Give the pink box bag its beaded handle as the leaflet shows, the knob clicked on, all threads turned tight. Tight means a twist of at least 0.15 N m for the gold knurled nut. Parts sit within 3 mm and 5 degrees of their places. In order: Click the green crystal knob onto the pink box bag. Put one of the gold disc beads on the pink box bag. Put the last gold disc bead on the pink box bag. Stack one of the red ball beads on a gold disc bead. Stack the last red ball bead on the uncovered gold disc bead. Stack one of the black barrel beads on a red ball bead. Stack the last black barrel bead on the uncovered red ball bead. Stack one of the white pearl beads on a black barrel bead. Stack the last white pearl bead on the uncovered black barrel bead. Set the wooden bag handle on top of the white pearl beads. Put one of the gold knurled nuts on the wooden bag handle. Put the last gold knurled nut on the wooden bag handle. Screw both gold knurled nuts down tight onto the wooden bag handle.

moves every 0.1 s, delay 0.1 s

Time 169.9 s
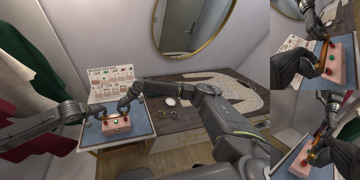C545 R484621321504599487405500470018t513524605i520556606m505555606r492534556l482533550e573572312 L451621314503600499456500410020t512477604i520446605m505444605r492466555l482467550e380576248

R501500498505479502500t501510497i499495499m500495498r500500498l500500498 L500500499498484494500t501495498i500501499m500501499
R501500498503491501500t501514495i499493498m500494497 L501500499499493497500t501489497i499504499m500503499r500500498l501500498
R501500499501505500500t501514496r500500497l501500498 L501500499500503500500m500504499
R501500499500515500500i499493498l501500498 L502500499500511500500t501490497m500503499r500500498
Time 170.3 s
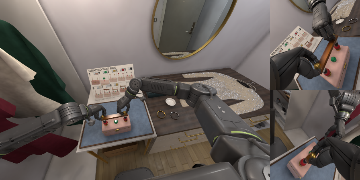C545 R484621321504600492411500455015t513526604i520554605m505553605r492534553l482533548e571573312 L451621314509600497468500405016t512475604i520446605m505447604r492466554l482467548e380577247

R502500499500525500500i499494498r500500498e516495496 L501500500500518500500t502488497i500505499m500503499r500500498l500500498e497491502
R502500499500531500500t501511497i499495499r500500498l500500498 L501500500500523500500r500500498
R502500499500534500500t501508498i499497499m500497499r500500498l500500498 L501499500500526500500i499505498r500500498l500500498
R502500500500534501500r500500498 L502499500500527500500t501487496i499506498m500503499r500500498l500500498
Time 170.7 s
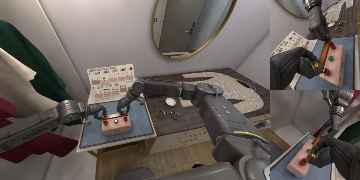C545 R484621322502600491401500486015t512526604i520554605m505554605r492533551l483533546e577571311 L451621314507600495446500416015t513474604i520446605m505447604r492466551l482467546e379574247

R501500500500533501500m500496499r500500498l500500498 L502500500500527500500t501485495i499508497m500506498r500500498
R501500499500532500500t501509497i499495499r499501498 L502499500500528500500i499508498r500500498l500499498
R501500499500532500500l500501498 L502499500500528500500r500499498
R501500499500533500500t501510497i499494498 L502499499500529500500
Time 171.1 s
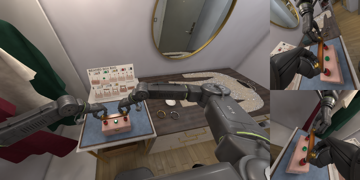C545 R484621322498600492403500524015t512526604i520554605m505553605r492534549l482534544e581571309 L451621314506600493422500438014t513474604i520447605m505448604r492466549l482466544e379573250

R501500499500533500500t502510497m500496498r500501499 L502499499501529500500
R501500499500533500500 L501499499501529500500
R501499499500530501500t503512496i499494498m500495498r500501499l500501500 L501500499500527500500r499499499l500499499
R501499499500525501500t502510497i499495499m500496499e494508500 L501499499500522500500t501489497i499505499m500504499r500499499
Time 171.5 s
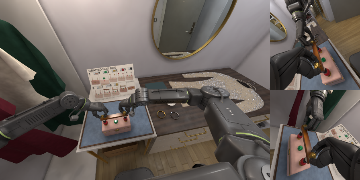C545 R484621321495600493419500559014t512526604i520554605m506553604r492535548l482535543e581575308 L451621314503600492405500467014t512474604i520447605m505447604r492465548l482465543e382574254

R501498499500516501500t500503500i500498500m500499500 L502499499500514500500t500496499i500502499m500502499l500501500
Rt500499500i500501500m500501500r500499500l500499500 L501498499t500501500i500499500m500499500r500501501l500501501
Rt500499500m500502500 Lt500501500i500499500r500501501
Rt500499500i500502500m500502500 Lt500502500i500498500m500498500
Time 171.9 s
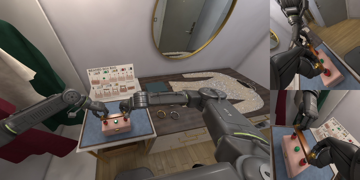C545 R484621321493600494428500570018t512524604i520555605m506554605r492534548l482534543e580575308 L451621314502600492402501479018t512476604i520445605m505446604r492466548l482466544e383574256

Rt500498500i500503500m500503500 Lt500502500i500498500m500498500
Rt500495500i500505500m500505500r500500501l501500501 Lt500505500i500495500m500495500r500500501l501500501
Rt501495500m500505500l501498502 Li500495500m500495500r500500503l500500502
Rt501496500r500500504l500499504 Lm500496501l500500503
R501499499500499500500
